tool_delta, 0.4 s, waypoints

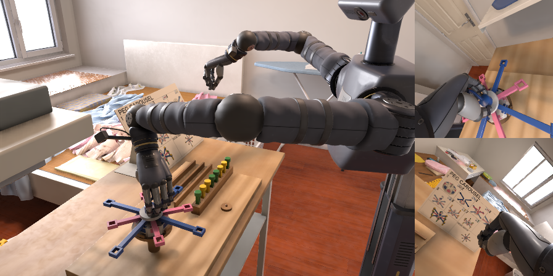R 15 339 1240, -13 99 4, -93 -14 35, 0, tips 14 39 123, 21 48 125, 4 50 125, -12 51 122, -28 53 109. L -145 485 660, 0 100 0, -38 0 93, 25, tips 15 -27 125, 21 -67 126, 4 -66 125, -13 -64 122, -28 -67 109. Base. Camera 1486, 0 41 91, 100 0 0

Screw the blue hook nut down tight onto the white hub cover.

R500500500t501504499i500502500m500500500r500501500l500500500 L500500502500500515483t500489497i500507499m500501499r500504500l500505500 B500500500
